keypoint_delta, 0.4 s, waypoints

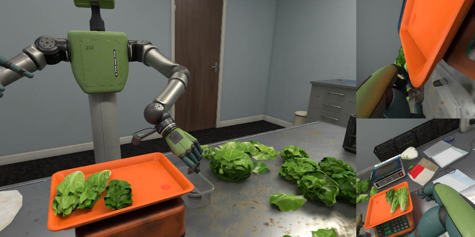R -431 77 597, 80 60 9, -4 21 -98, 96, tips 15 -12 123, 21 106 124, 4 106 125, -13 107 122, -28 104 102. L 54 353 629, 55 83 8, -33 13 94, 21, tips 17 -22 107, 17 -71 107, 6 -44 68, -10 -41 60, -21 -40 55. Camera 436, 0 28 96, 100 -1 0

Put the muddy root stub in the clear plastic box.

R500500500 L500512499501498497499499506t500497498i501504499m500500499r500499500l500500500
